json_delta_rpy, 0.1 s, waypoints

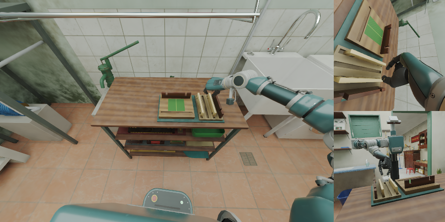R 665 -199 130, 44 -16 -88, 33 95 -1, 6, tips 21 29 125, 21 65 125, 5 34 76, -9 33 68, -19 34 61. Base. Camera 129 5 591, 62 7 -78, 12 -99 0

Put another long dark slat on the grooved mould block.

{"arm": {"position": {"x": -2.7, "y": -17.2, "z": -0.7}, "rotation": {"roll": 0.0, "pitch": 0.4, "yaw": 6.1}, "grip": 0.05, "thumb": {"thumb_x": 0.3, "thumb_y": -0.2, "thumb_z": -0.1}, "index": {"index_x": 0.0, "index_y": 0.1, "index_z": 0.0}, "middle": {"middle_x": 0.0, "middle_y": 0.0, "middle_z": -0.1}, "ring": {"ring_x": -0.2, "ring_y": 0.0, "ring_z": 0.0}, "little": {"little_x": 0.3, "little_y": -0.1, "little_z": 0.2}}, "base": {"forward": 0.0, "left": -0.6, "turn_left": 0.0}}
